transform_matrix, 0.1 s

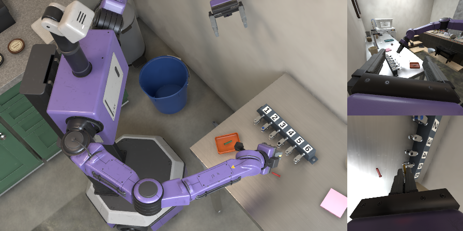R 698 -137 933, 44 48 -76, 21 77 61, 8. L 518 250 1148, 28 -96 -7, -95 -26 -18, 94. Camera 652 -820 2558, -18 44 -88, 98 12 -14
right matrix: -0.873 0.206 0.442 0.698 0.424 0.767 0.481 -0.137 -0.240 0.607 -0.757 0.933; gripper: 0.008
left matrix: -0.150 -0.948 0.279 0.518 -0.115 -0.264 -0.958 0.250 0.982 -0.175 -0.070 1.148; gripper: 0.094

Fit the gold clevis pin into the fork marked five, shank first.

right matrix: -0.857 -0.093 0.507 0.709 0.157 0.890 0.429 -0.126 -0.491 0.447 -0.748 0.943; gripper: 0.005
left matrix: -0.150 -0.948 0.279 0.518 -0.115 -0.264 -0.958 0.250 0.982 -0.176 -0.069 1.148
